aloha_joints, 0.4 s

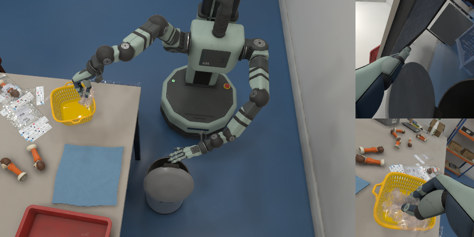R joints 153 13 -24 56 42 -53 32, 521 -557 905, 38 2 -92, -6 -100 -4, 3, tips 15 25 105, 18 40 105, 3 40 105, -11 40 103. L joints 96 1 36 67 -29 2 -64, 602 -132 528, 27 -50 -82, -37 74 -57, 23, tips 47 -87 63, 23 -121 82, 3 -124 91, -15 -123 81. Torso joints 348. Camera 1164 -236 1921, -49 5 -87, -6 99 9
[1.673, 0.026, 0.621, 1.161, -0.506, 0.034, -1.123, 0.28, 0.047, -0.087, 0.063, 0.023, -0.121, 0.082, 0.003, -0.124, 0.091, -0.015, -0.123, 0.081, 2.663, 0.235, -0.414, 0.969, 0.728, -0.919, 0.556, 0.04, 0.015, 0.025, 0.105, 0.018, 0.040, 0.105, 0.003, 0.040, 0.105, -0.011, 0.040, 0.103, 0.348]

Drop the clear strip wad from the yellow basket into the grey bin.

[1.669, 0.019, 0.621, 1.147, -0.485, 0.018, -1.105, 0.29, 0.047, -0.087, 0.063, 0.023, -0.120, 0.082, 0.003, -0.129, 0.086, -0.018, -0.112, 0.091, 2.738, 0.082, -0.255, 1.202, 0.799, -0.818, 0.649, 0.00, 0.014, 0.039, 0.101, 0.017, 0.032, 0.101, 0.004, 0.037, 0.103, -0.010, 0.039, 0.102, 0.348]
